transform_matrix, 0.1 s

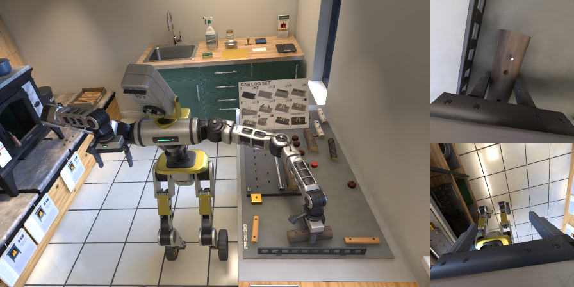R 303 -157 337, 0 0 -100, 0 -100 0, 110. L 420 593 32, 0 0 -100, -99 -12 0, 49. Base. Camera 1131 343 1037, -80 -10 -60, -5 99 -9
right matrix: 1.000 0.000 0.000 0.303 0.000 -1.000 0.001 -0.157 0.000 -0.001 -1.000 0.337; gripper: 0.110
left matrix: 0.122 -0.993 -0.003 0.420 -0.993 -0.122 0.001 0.593 -0.002 0.003 -1.000 0.032; gripper: 0.049
base: 0.000 0.000 0.000

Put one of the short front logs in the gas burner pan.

left matrix: 0.122 -0.993 -0.003 0.420 -0.993 -0.122 0.001 0.593 -0.001 0.003 -1.000 0.032; gripper: 0.039
